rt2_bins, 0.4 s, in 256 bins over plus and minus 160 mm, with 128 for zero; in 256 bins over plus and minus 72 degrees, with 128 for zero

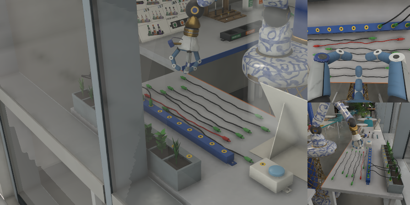R 519 -60 186, 27 4 -96, -52 -84 -18, 35, tips 0 -25 133, 22 13 132, -22 13 132. Base. Camera 1644 1354 1013, -50 -73 -47, -81 59 -5

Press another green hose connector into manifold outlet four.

0 130 195 83 117 144 71 191 128 128 128 128 128 128 128 128 128 128 128 128
